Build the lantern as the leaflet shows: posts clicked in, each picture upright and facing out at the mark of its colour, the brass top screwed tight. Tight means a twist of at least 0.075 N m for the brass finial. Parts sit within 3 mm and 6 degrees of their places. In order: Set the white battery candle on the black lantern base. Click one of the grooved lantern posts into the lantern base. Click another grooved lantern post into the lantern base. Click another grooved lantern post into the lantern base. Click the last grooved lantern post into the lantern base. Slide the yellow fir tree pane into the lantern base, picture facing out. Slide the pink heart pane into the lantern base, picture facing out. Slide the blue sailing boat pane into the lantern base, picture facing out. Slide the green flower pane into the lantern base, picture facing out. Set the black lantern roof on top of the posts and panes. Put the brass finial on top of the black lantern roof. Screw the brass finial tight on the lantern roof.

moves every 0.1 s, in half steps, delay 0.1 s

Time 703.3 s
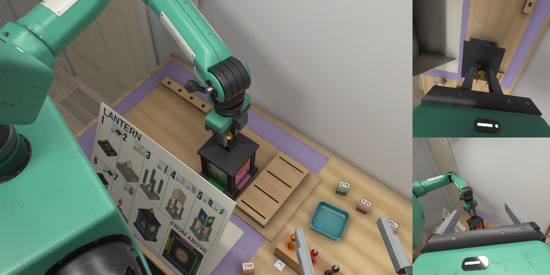C557 R541645300489507599599499511110e504715209 L505715383499600501564500577031e451638455

hold
L497498503500492500500
L497498503500452500500
L497498500500410500500
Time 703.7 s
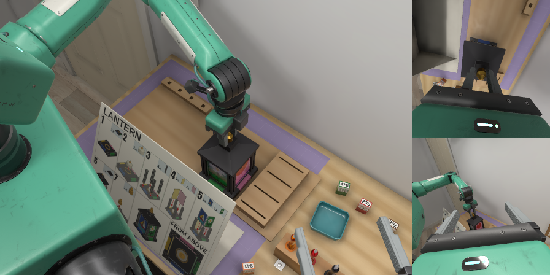C557 R541645300489507599599499511110e504715209 L505715383499600501559500581029e451638455

L497498500500392500500
L497500500500388500500e502500499
L497500500500386500500
L497498500502386499500
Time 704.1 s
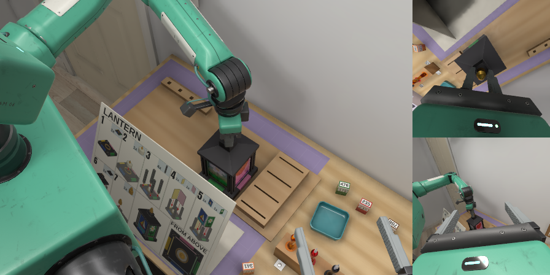C557 R541645301489507599599499511110e504715209 L505715383499600500484499599029e451638455

L497498503502386499500
L497498503500386500500
L497498500499386498500e498500501
L497500500499388498500
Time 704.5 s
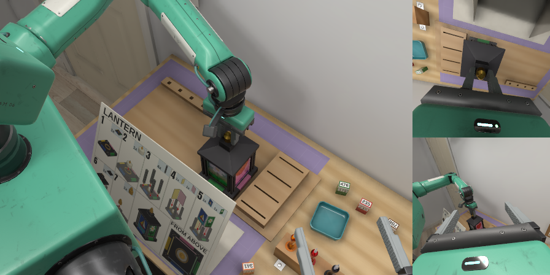C557 R541645301489507599599499511110e504715209 L505715383499600500415499553029e450639455

L497498500500388500500
L497498500500386500500
L497498500502386499500e502500499
L497500500502386499500
